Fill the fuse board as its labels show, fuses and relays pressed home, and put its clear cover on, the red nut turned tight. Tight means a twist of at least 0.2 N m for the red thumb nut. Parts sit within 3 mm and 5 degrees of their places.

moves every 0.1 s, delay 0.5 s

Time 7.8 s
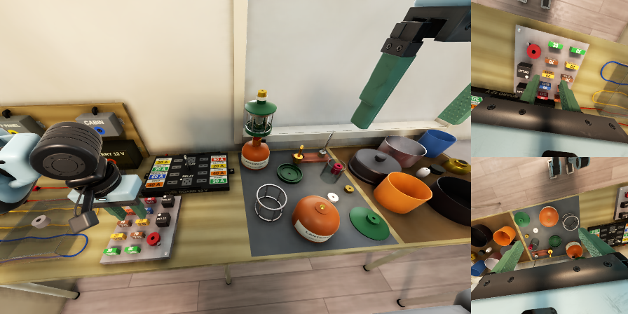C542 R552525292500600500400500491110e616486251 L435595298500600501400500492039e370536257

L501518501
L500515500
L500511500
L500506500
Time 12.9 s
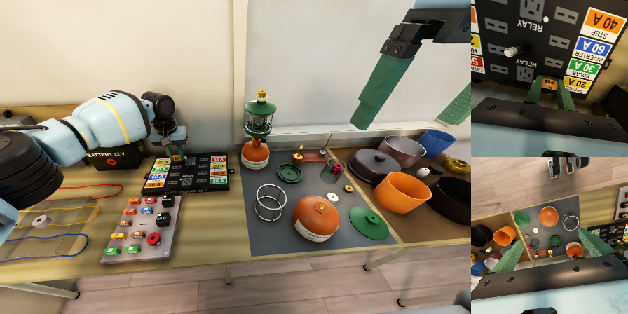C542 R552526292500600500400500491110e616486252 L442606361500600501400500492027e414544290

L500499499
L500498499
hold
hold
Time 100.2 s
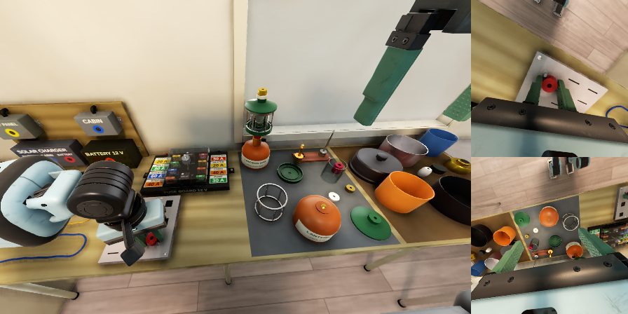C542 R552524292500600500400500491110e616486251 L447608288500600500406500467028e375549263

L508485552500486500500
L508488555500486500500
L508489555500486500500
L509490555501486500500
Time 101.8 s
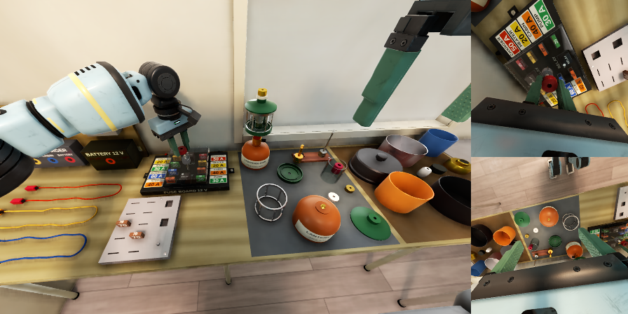C542 R552524292500600500400500491110e616486251 L456585348500600500435500424028e408537287

hold
L500501500
L501502500
L501503501
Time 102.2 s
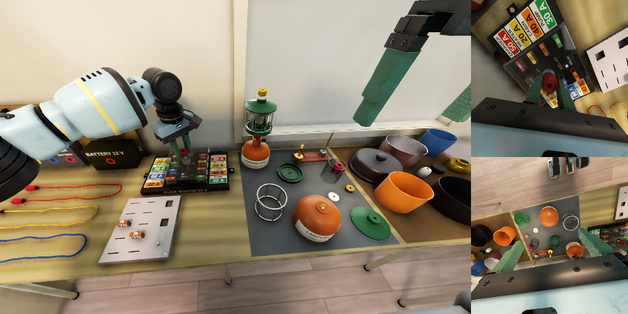C542 R552524292500600500400500491110e616486251 L456588348500600500435501424028e409539288

L501504501
L500506500
L500506500
L500506500
L500505500
L500504500
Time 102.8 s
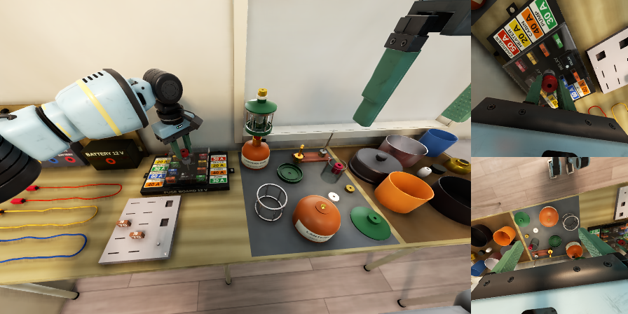C542 R552524292500600500400500491110e616486251 L456588348500600500435501424028e409539288

hold
hold
L500503500500512500500
L500503500500526500500e500498500
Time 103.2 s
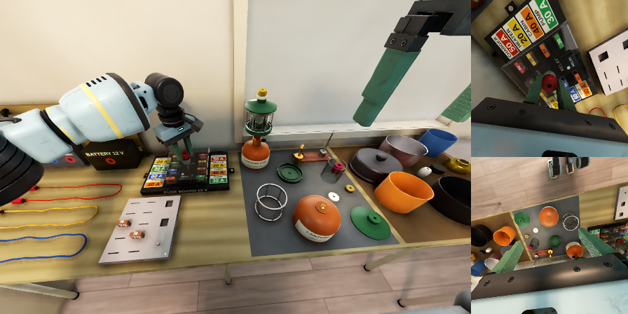C542 R552524292500600500400500491110e616486251 L456591348500600500435500424028e409540288

L500503500500540500500
L500503500501550500500
L500503500501555500500
L500503500501555500500e499501500
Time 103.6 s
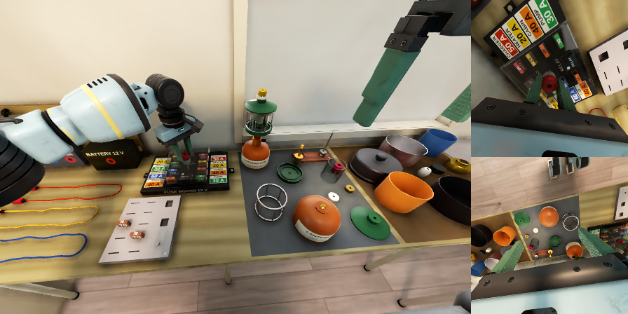C542 R552524292500600500400500491110e616486251 L456591348500600500433500425028e409540288

L500503500501555500500
L500503500500556499500
L500503500500556500500e500501500
L500503500501555499500
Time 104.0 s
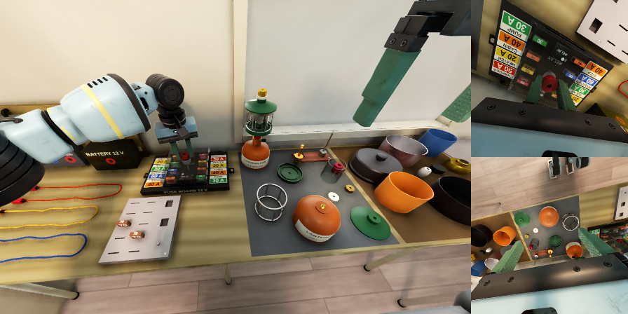C542 R552524292500600500400500491110e616486251 L456591348500600500402500478028e409540288

L500503500500555499500
L500503500500556500500e500501500
L501503500501556500500
L501503500501556500500
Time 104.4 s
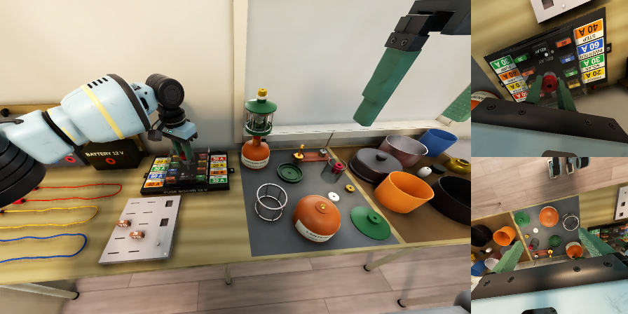C542 R552524292500600500400500491110e616486251 L456591348500600500417500556028e409541288

L501503500501556500500e500500500
L501503500501555499500
L500503500501555499500
L500503500501556499500e498501500
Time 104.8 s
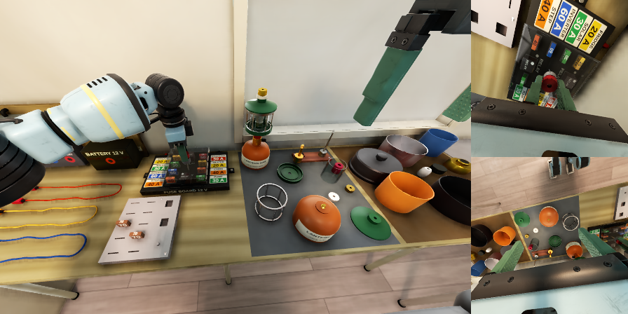C542 R552524292500600500400500491110e616486251 L456591348500600500484500599028e409540288

L501503500501556499500
L501503500501556499500
L500503500501556499500e498501499
L500503500501554499500
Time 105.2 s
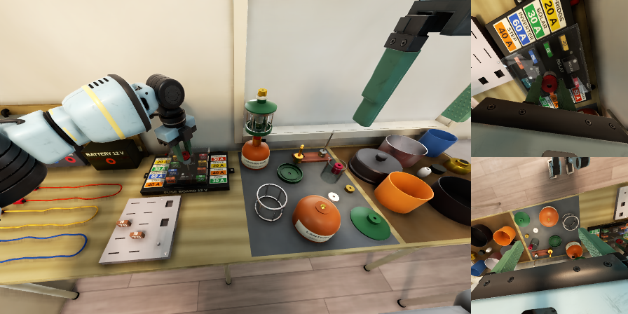C542 R552524292500600500400500491110e616486251 L456591349500600500560500580028e410541288

L500503500501545499500
L500503500500534499500
L500503500500519499500
hold
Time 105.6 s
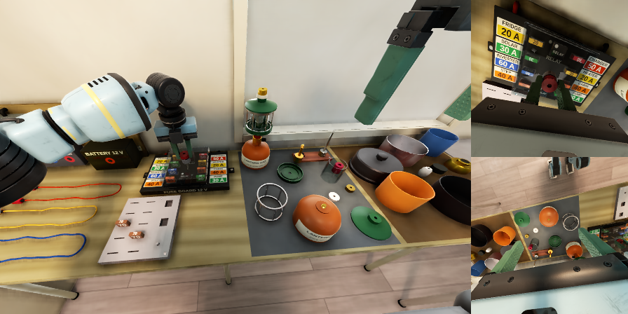C542 R552524292500600500400500491110e616486251 L456591348499600500599501510028e410540288

hold
L500500500500500500500
hold
hold
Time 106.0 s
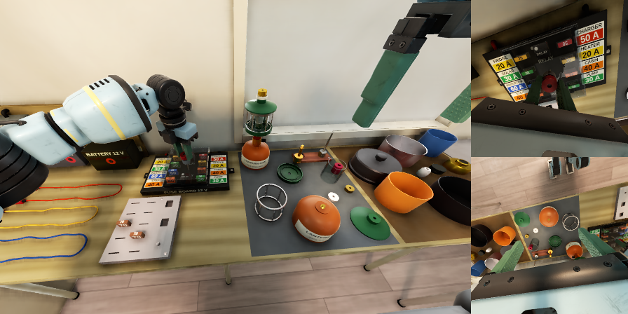C542 R552525292500600500400500491110e616486251 L456591349499600500588501453028e410541288

hold
L500501500500481499510
L500502500499461499509
L500502500499450499500
L500501500500447500500e499499500
L500500500500445500500
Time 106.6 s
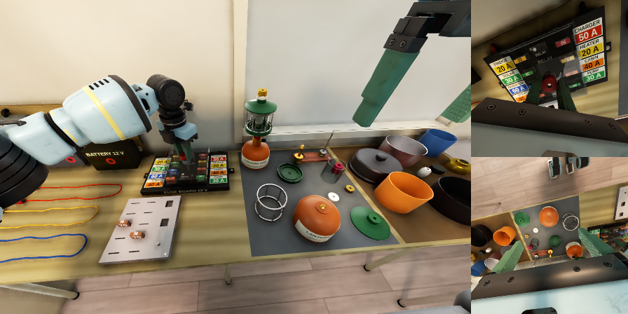C542 R552525292500600500400500491110e616486251 L456591349499600501587501451028e409542288

L500499500499444500500
L500500500499443500500e501499500
L500501500499443500500
L500500500500444500500
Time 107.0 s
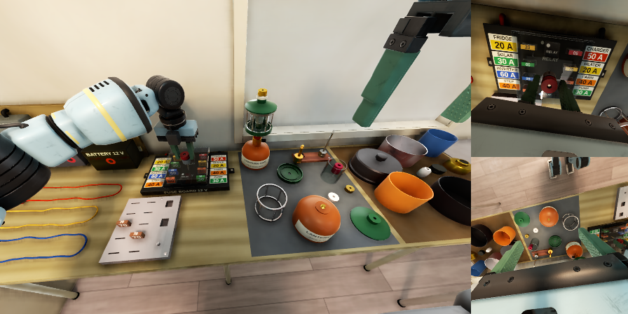C542 R552525292500600500400500491110e616486251 L456592348500600500600500506037e409543288

L500501500499444500500e500499500
L500499500499444500500
L500499500499444501500
L500501500499444500500
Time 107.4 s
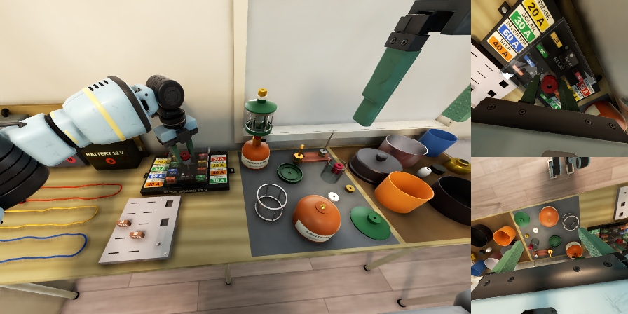C542 R552525292500600500400500491110e616486251 L456592349500600500562500578037e409543288

L500500500500444500500e499499500
L500500500500444500500
L500499500499444500500
L500500500499443500500e500499499
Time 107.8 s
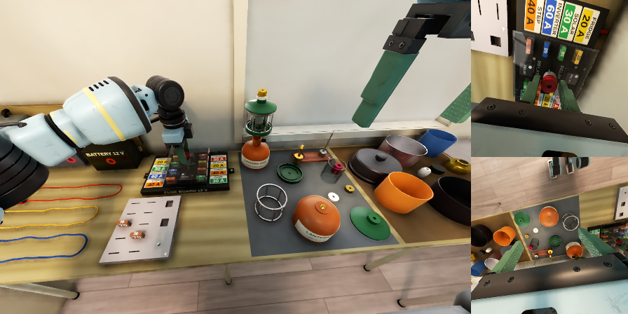C542 R552525292500600500400500491110e616486251 L456592349500600500484500599037e409542288

L500501500499443500500
L500500500500444500500
L500501500499444500500e500500500
L500500500499444500500
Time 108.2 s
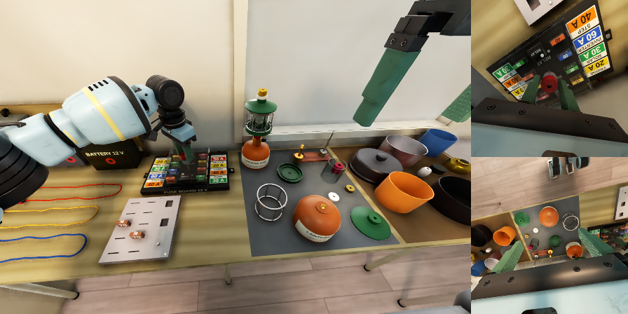C542 R552524292500600500400500491110e616486251 L456592348500600500416500555037e409542288

L500500500499444500500
L500500500500444500500
L500500500500444501500e500498500
L500500499499444500500
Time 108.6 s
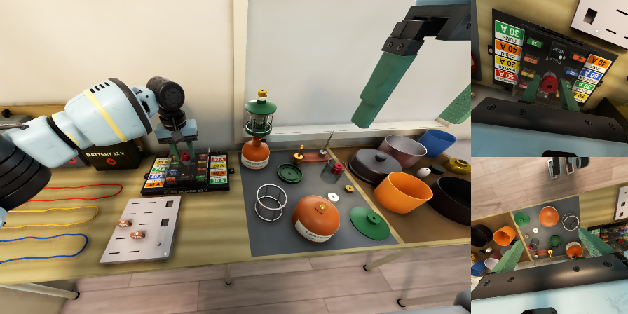C542 R552525292500600500400500491110e616486251 L456592349500600500403500474037e409543288

L500499500499444500500
L500500500500447500500e499499500
L500500500500455500500
L499500500500473500500
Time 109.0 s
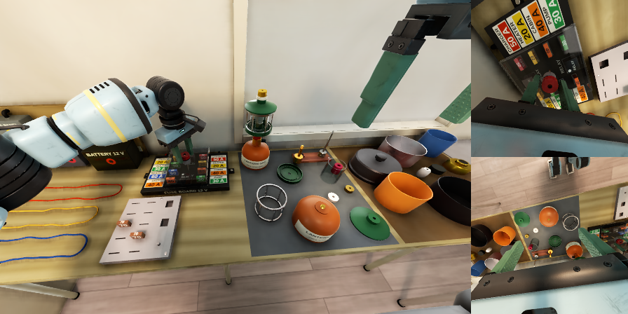C542 R552525292500600500400500491110e616486251 L456592349500600500454500411037e409544288

L500500500500490500500
hold
hold
L500500500500513500463
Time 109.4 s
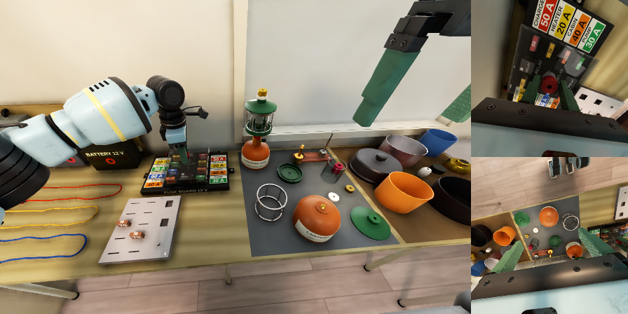C542 R552524292500600500400500491110e616486251 L456592348500600500531500405037e409542288

L500500500500527500500
L500500500500540500500
L500500500500549500500e501499500
L500500500501553500500
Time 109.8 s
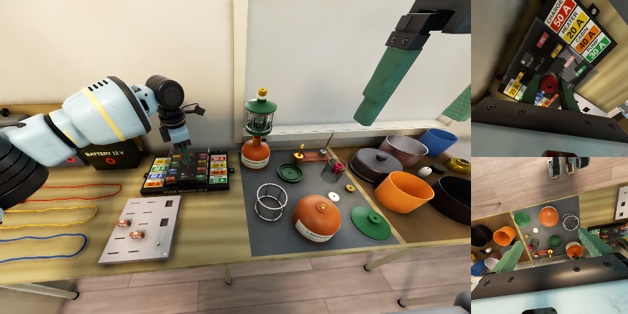C542 R552524292500600500400500491110e616486251 L456592348500600500546500411037e409542288

L500500500501554500500e500497500
L500500500500555500500
L500500500501555500500
L500500500501554499500
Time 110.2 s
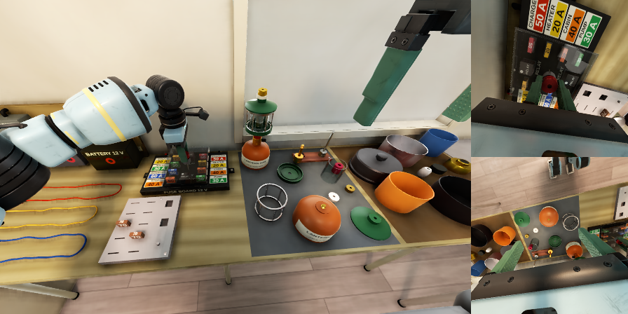C542 R552524292500600500400500491110e616486251 L456592348500600500503500400028e409543288

L500500500501554499500e498498500
L500500500501555499500
L500500500501555499500
L500500500501554499500
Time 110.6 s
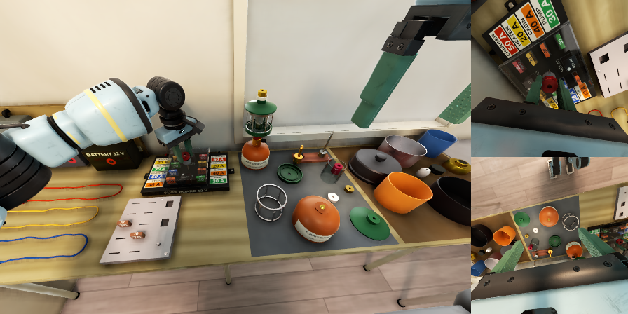C542 R552525292500600500400500491110e616486251 L456593349500600500430500429028e410543288

L500500500501554499500e499498500
L500500500501555499500
L500500500500555499500
L500500500500554499500
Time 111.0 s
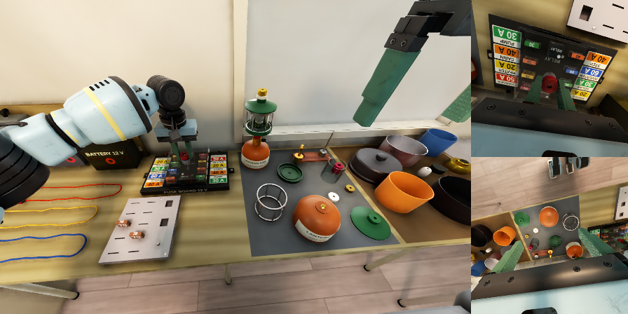C542 R552524292500600500400500491110e616486251 L456592348499600500400499502028e409542288

L500500500500554499500e498499499
L500500500500555499500
L500500500500555499500
L500500500500555499500e499499499
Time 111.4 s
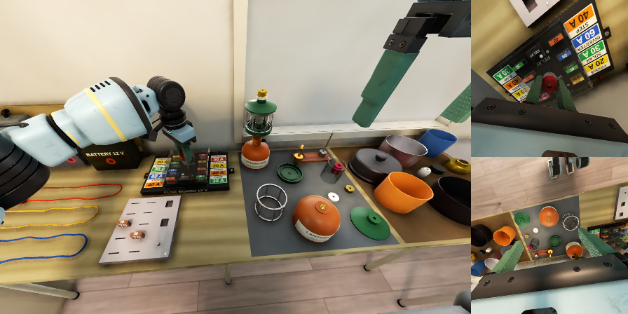C542 R552525292500600500400500491110e616486251 L456592348499600500432499574028e409542288

L500500500500554499500
L500500500500554499500
L500500500500555499500e500501500
L500500500501555499500
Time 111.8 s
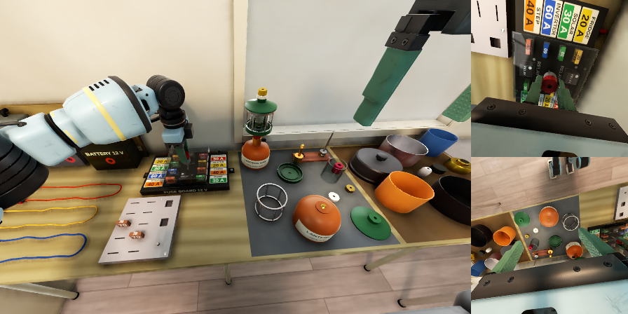C542 R552524292500600500400500491110e616486251 L456592348499600500507500600028e409542288

L500500500501554499500e499498500
L500500500501554499500
L500500500501553499500
L500500500500545499500
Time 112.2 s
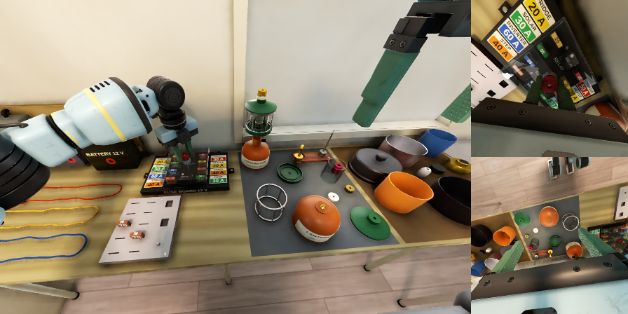C542 R552525292500600500400500491110e616486251 L456592348500600500577500564028e409543288

L500500500500534499500
L500500500500518499500
L500500500500506499500
hold
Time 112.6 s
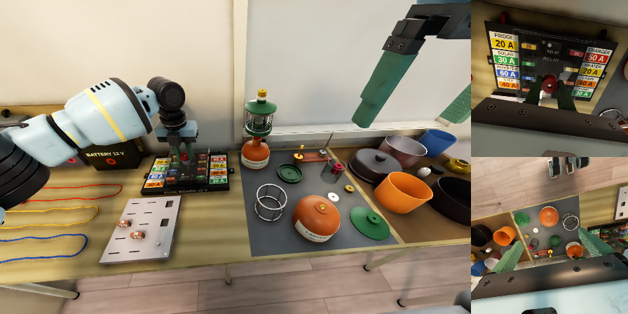C542 R552525292500600500400500491110e616486251 L456593348499600500599501489028e409542288

hold
L500500500500481499510e499497500
L500500500500461499509
L500500500500450499500
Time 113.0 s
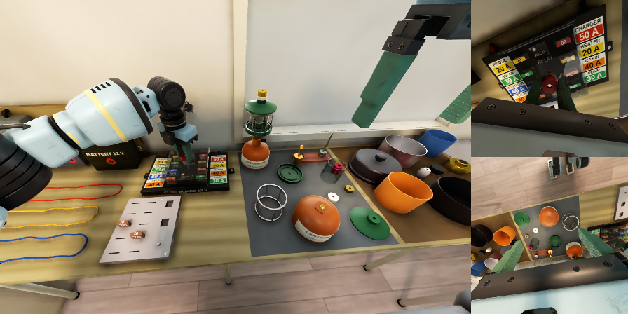C542 R552525292500600500400500491110e616486251 L456593348499600500587501450028e410543288

L500501500500446500500e499500500
L500500500499444500500
L501499500499444500500
L501500500500444500500e500499500
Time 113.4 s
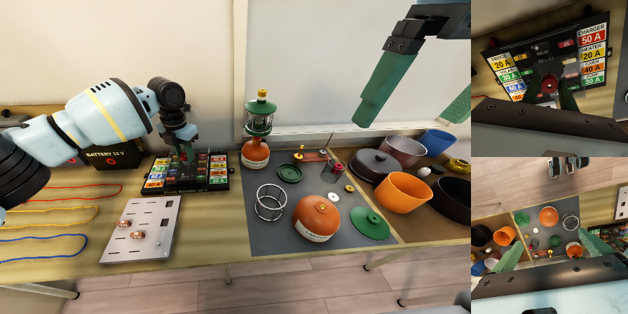C542 R552525292500600500400500491110e616486251 L456593348499600500594500467038e410543288

L500501500500443500500
L499500500499443500500
L500500500499444500500e501500500
L501500500500444500500
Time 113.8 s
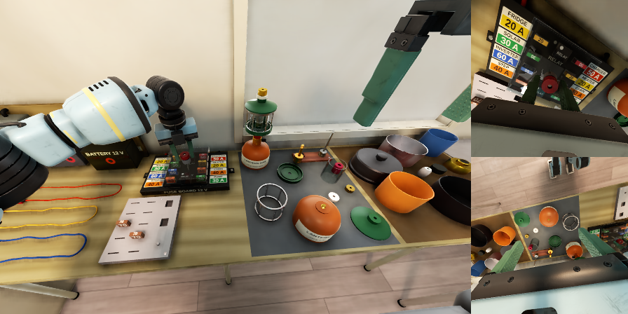C542 R552524292500600500400500491110e616486251 L456592348500600500589500545037e409542288

L500500500500444500500
L499501500499444500500e500499500
L500499500499444500500
L501499500499444500500
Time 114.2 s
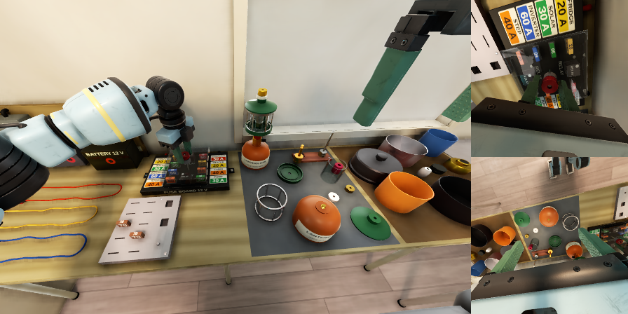C542 R552524292500600500400500491110e616486251 L456592348500600500526500596037e409543288

L500500500499444500500e500500500
L500500500499444500500
L500500500500443500500
L500500500500443500500e499499500
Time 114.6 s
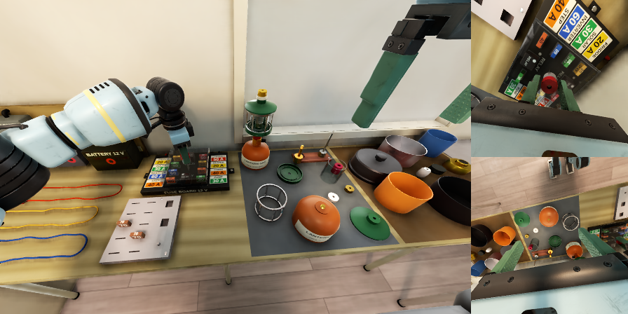C542 R552525292500600500400500491110e616486251 L456593348500600500446500584037e409543288

L499500500499444500500
L500500500499444500500
L500500500499444500500e501500500
L500500500500444500500
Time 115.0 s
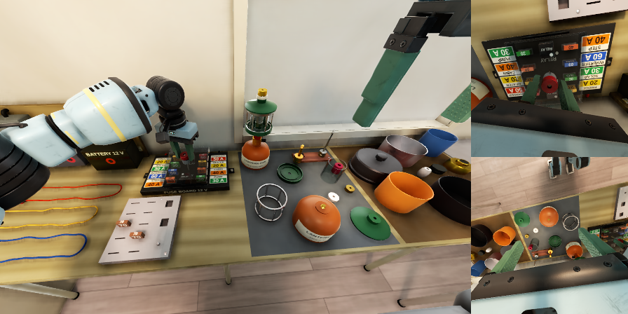C542 R552524292500600500400500491110e616486251 L456592348500600500401500517037e409543288

L500500500500444500500
L500502500499444500500e500500500
L500500500499444500500
L500499500500448500500
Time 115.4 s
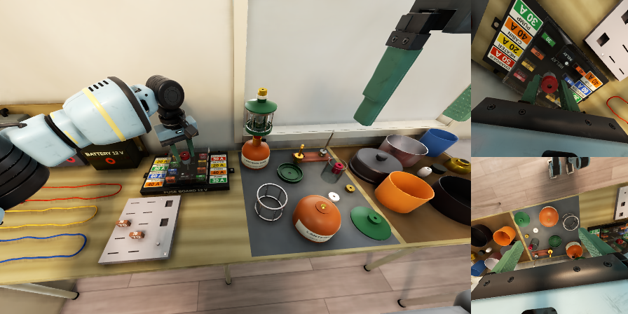C542 R552524292500600500400500491110e616486251 L456592348500600500422500438037e409543288

L500499500500455500500
L500500500499472500500
hold
hold
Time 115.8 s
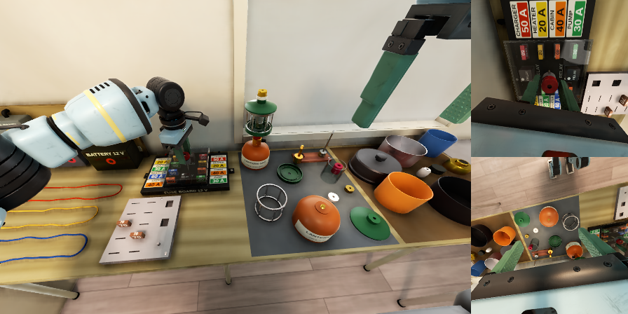C542 R552525292500600500400500491110e616486251 L456593349500600500493500400037e409543288

hold
L500500500501519500463e499496500
L500500500501538500500
L499500500501549500500
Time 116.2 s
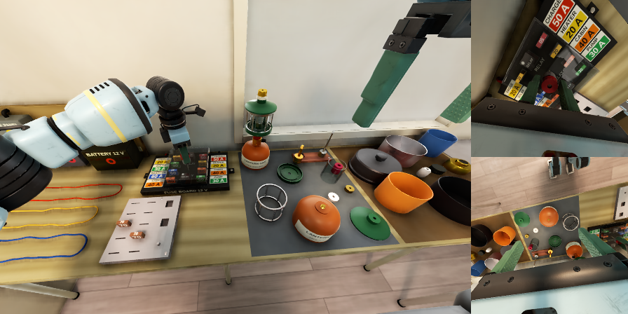C542 R552525292500600500400500491110e616486251 L456592349500600500545500411037e409544288

L500500500500554500500
L500500500500556500500e501498500
L500500500501557500500
L500500500501557500500
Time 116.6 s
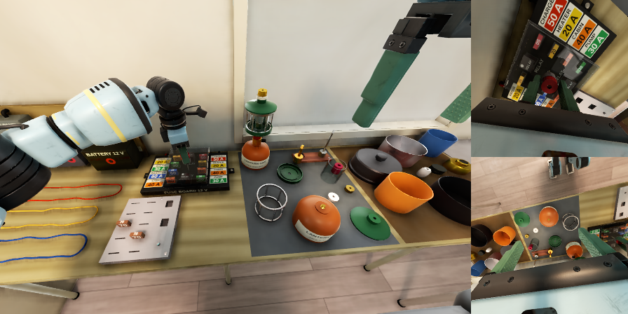C542 R552525292500600500400500491110e616486251 L456592348500600500528500404029e409543288

L500500500500556500500e500499500
L500500500500556500500
L500500500500557500500
L500500500501557499500e499499500
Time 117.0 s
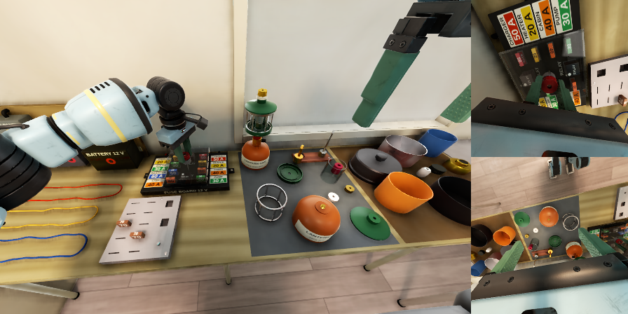C542 R552525292500600500400500491110e616486251 L456593348500600500451500413028e409543288

L500500500501556499500
L500500500501556499500
L500500500501556499500e499499500
L500500500501556499500
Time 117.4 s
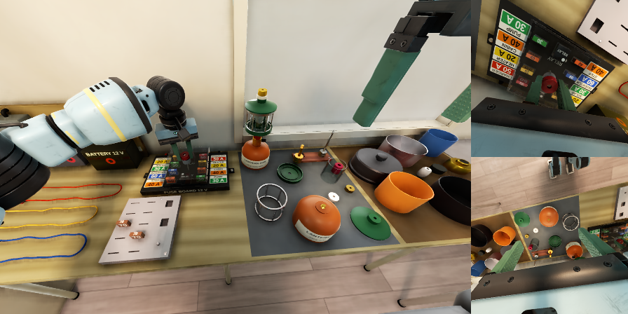C542 R552524292500600500400500491110e616486251 L456592348500600500402500478028e409543288

L500500500501557499500
L500500500500557500500
L500500500501556500500e499498500
L501500500501556499500
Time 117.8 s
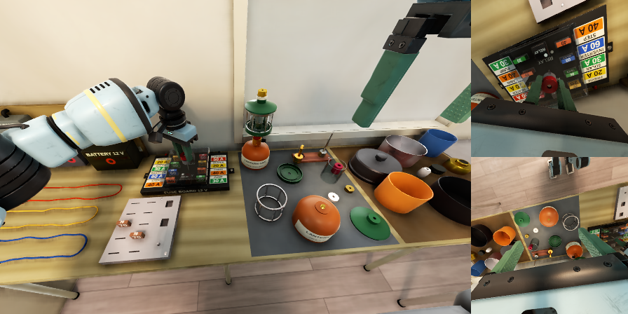C542 R552525292500600500400500491110e616486251 L456593348500600500418500558028e409543288

L500500500501556500500
L500500500501556500500e500499500
L500500500501556499500
L500500500501557499500
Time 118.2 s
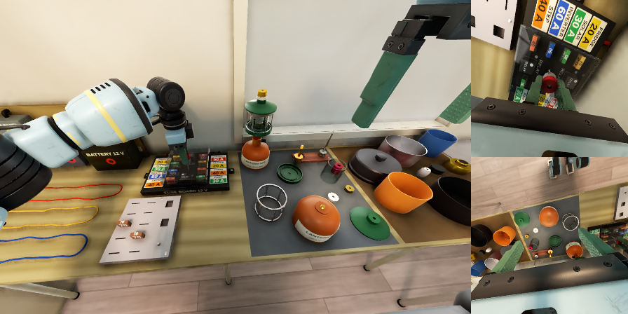C542 R552525292500600500400500491110e616486251 L456593348500600500488500599028e409543288

L500500500501557499500e499499500
L500500500501556499500
L500500500501555499500
L500500500501552499500
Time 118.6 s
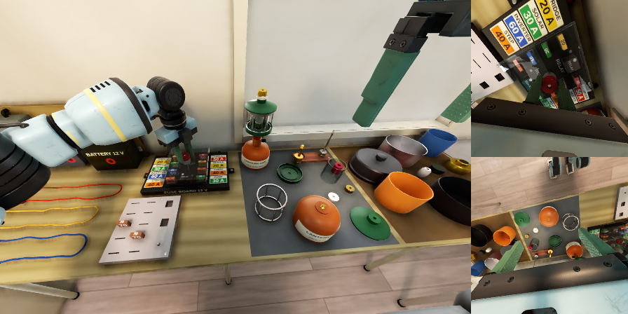C542 R552525292500600500400500491110e616486251 L456593348500600500566501576028e409543288

L500500500501545499500e497499499
L500500500500527499500
L500500500500510499500
hold
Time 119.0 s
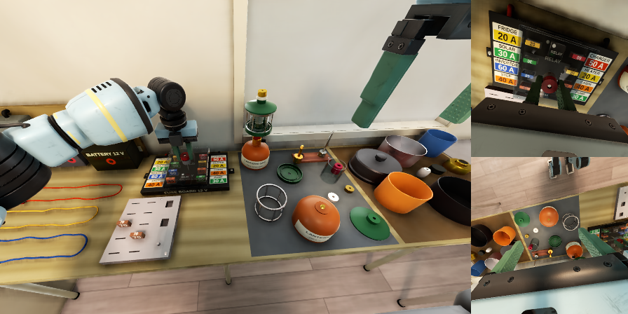C542 R552525292500600500400500491110e616486251 L456593349499600500600501502028e410543288

hold
L500500500500481499510
L500500500500461499509
L500500500500450499500e498499499
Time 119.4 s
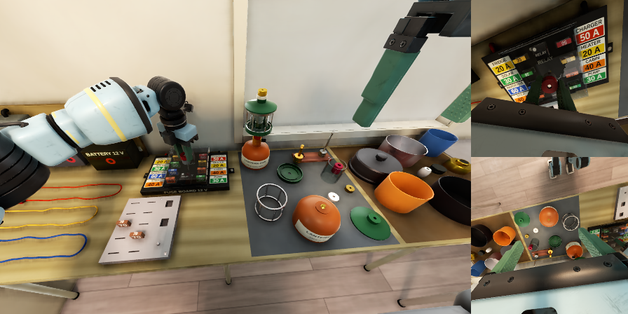C542 R552524292500600500400500491110e616486251 L456592348499600500587501451028e410542288

L500500500499446499500
L500500500499444500500
L500501500499444500500e500500500
L500500500500444500500
